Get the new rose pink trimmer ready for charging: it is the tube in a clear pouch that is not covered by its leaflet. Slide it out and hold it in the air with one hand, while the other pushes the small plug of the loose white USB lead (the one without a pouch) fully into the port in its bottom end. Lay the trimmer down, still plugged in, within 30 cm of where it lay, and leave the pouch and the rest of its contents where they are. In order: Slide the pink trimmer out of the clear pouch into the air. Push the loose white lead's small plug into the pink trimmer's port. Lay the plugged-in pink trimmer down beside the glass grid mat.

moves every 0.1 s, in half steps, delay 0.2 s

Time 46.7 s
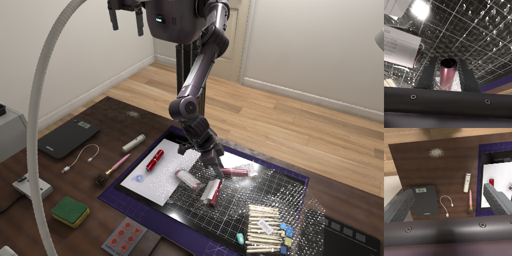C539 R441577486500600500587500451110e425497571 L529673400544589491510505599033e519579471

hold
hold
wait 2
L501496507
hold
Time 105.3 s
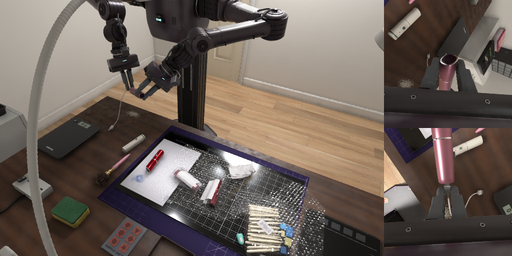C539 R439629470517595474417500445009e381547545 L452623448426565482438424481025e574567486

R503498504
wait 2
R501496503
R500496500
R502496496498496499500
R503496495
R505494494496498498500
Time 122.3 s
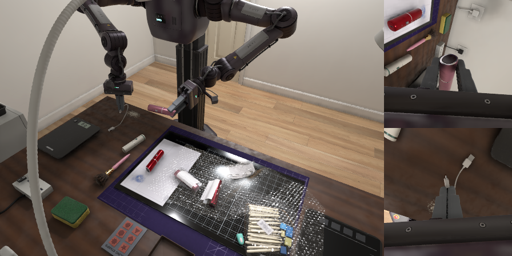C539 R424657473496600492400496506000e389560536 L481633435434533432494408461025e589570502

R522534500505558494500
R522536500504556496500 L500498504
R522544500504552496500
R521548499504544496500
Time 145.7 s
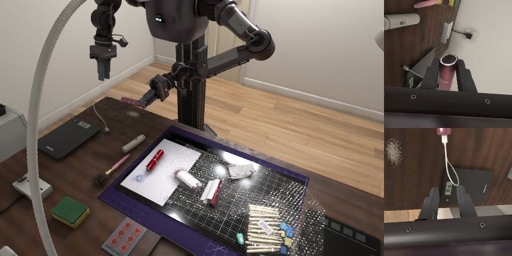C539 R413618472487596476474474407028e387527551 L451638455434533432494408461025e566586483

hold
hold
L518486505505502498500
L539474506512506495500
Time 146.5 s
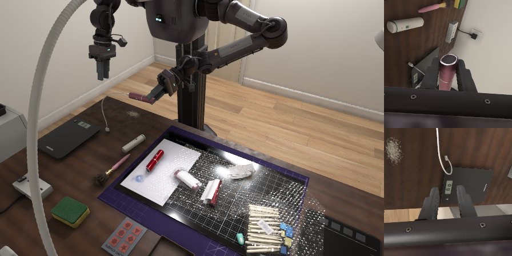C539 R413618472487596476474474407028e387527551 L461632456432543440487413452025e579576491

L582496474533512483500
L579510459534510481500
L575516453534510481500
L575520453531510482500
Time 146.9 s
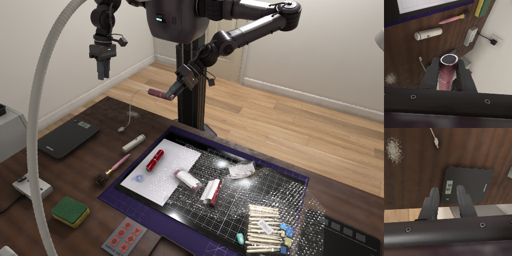C539 R413618473487596476474474407028e387527551 L480628452434563459473429435025e594566509

L573528452531510482500
L569540452531510482500
R498498504 L562558453530508481500
L555572454525506481500
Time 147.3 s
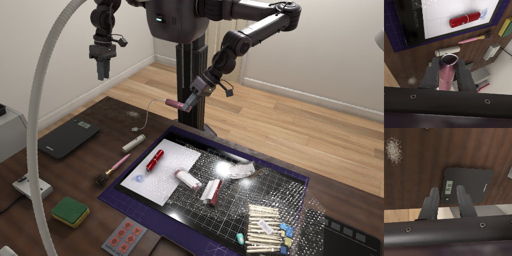C539 R413618472487596476474474407028e387527551 L499636440442580485458455421025e591566504

L550580454523504480500e441510430
L549580455522504482500e431508427
L547574456519502485500
L545572464515502488500
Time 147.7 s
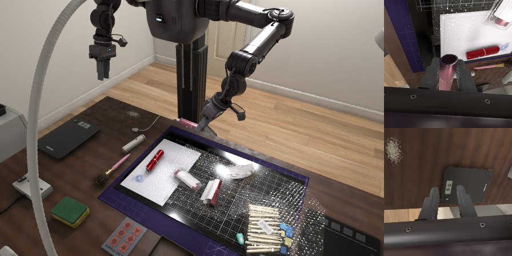C539 R413618472487596476474474407028e387527551 L511653429453588505450477417025e579569490

L539560471510502489500
L531548478506500492500
L523534485504500496500
L516524490
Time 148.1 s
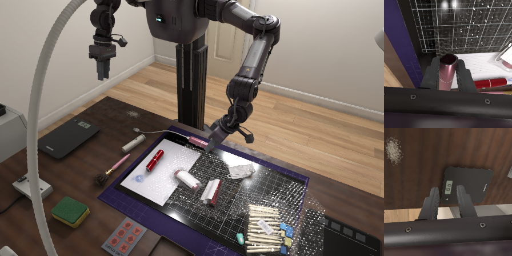C539 R413618472487596476474474407028e387527551 L519666422459590514447489416025e568572482

L509512496
hold
hold
hold
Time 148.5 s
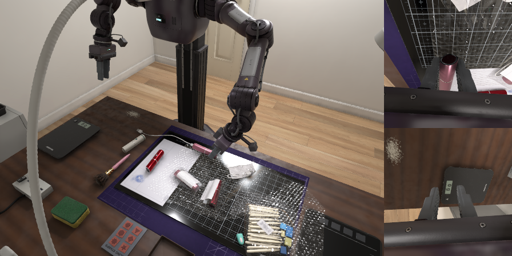C539 R413618472487596476474474407028e387527551 L522671420460590515447491416025e562575478

hold
hold
hold
hold
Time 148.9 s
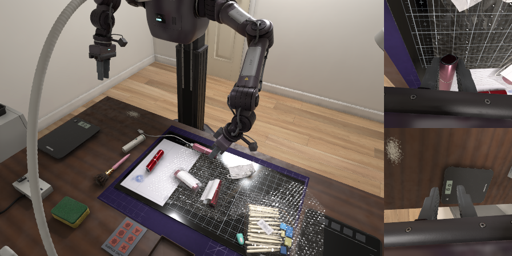C539 R413618472487596476474474407028e387527551 L522671420460591515447491416025e562575478

hold
L498500504
L497504501
L496506500
L498504499
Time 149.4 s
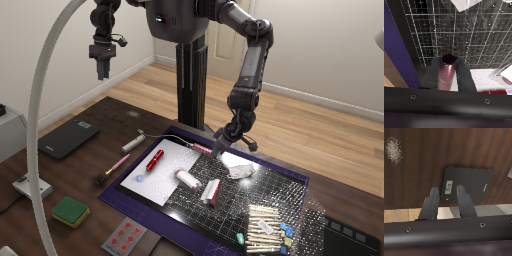C539 R413618472487596476474474407028e387527551 L522672420460591515447491416025e561575478

L499502502
L498502504
L498502504
hold
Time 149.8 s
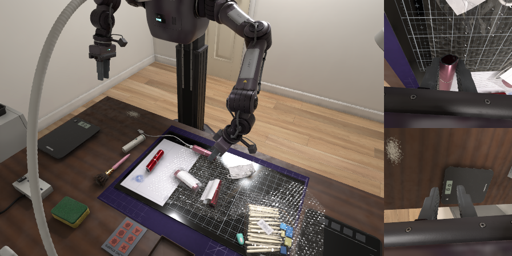C539 R413618472487596476474474407028e387527551 L522673419460591515447491416025e560576477

L500502504
L500504504
L498498504
hold
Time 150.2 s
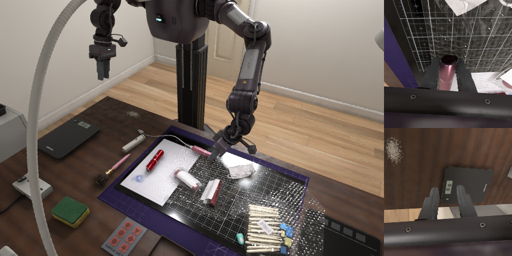C539 R413618472487596476474474407028e387527551 L522673419460590515447490416025e560576477

L501498503
hold
L500498504
hold
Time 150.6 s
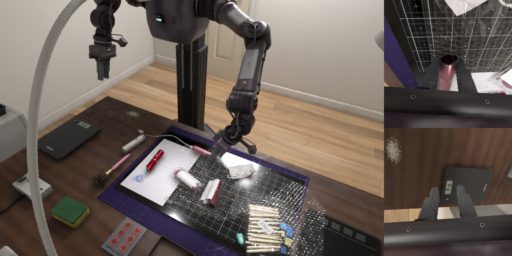C539 R413618472487596476474474407028e387527551 L522673419460590515447491416025e560576477

hold
L498498504500500500521
L500498504
hold
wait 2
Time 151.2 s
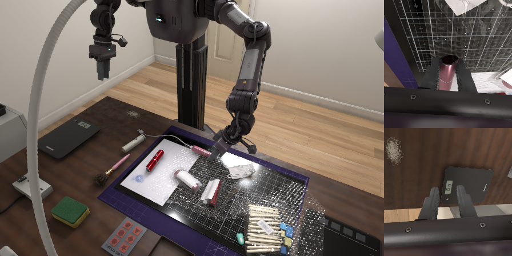C539 R413618472487596476474474407028e387527551 L522673419460590515447491416027e560576477

hold
hold
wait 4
L501490503
L502480501
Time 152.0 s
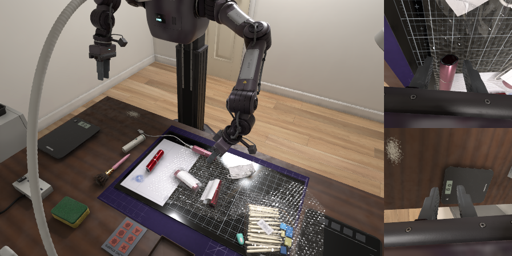C539 R413618472487596476474474407028e387527551 L522673419460590515447491416046e560576477

L506464501
L509446500
L512430499
L515416496
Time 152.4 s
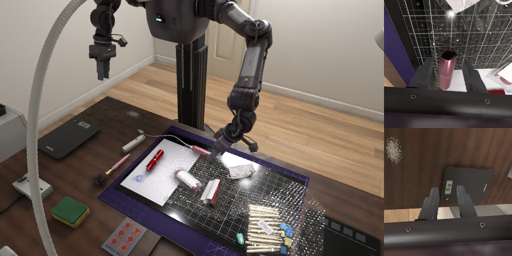C539 R413618472487596476474474407028e387527551 L523669419460590515447491416046e561574478

L514420498
L511436501e499468497
L505462503e493476496
hold
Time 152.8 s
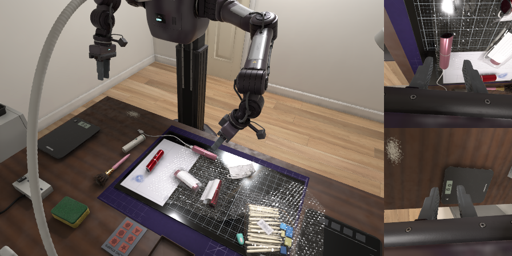C539 R413618472487596476474474407028e387527551 L526651418460590515447490416046e565566479

hold
hold
hold
L498496504
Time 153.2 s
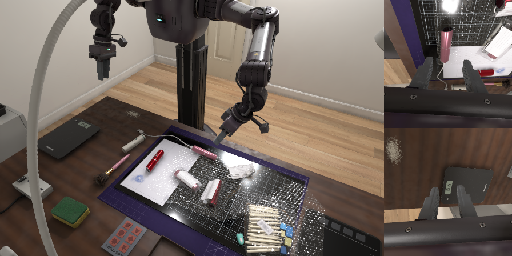C539 R413618472487596476474474407028e387527551 L527648417460590515447491416046e565564479

hold
hold
L500498504
hold
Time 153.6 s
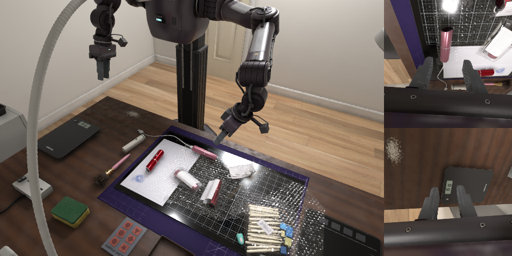C539 R413618472487596476474474407028e387527551 L526648417460590515447491416046e565564479

hold
hold
hold
hold
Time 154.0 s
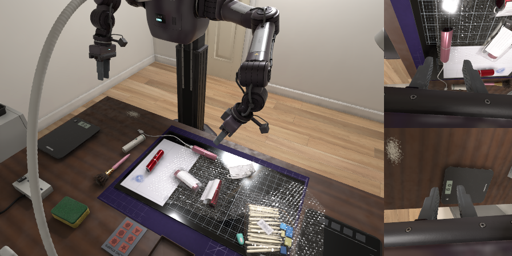C539 R413618472487596476474474407028e387527551 L527648417460590515447491416046e565564479

hold
hold
hold
hold
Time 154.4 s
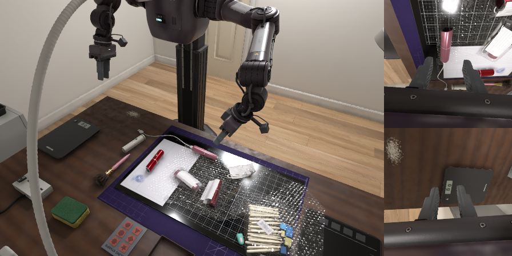C539 R413618472487596476474474407028e387527551 L527648417460590515447491416046e565564479

done
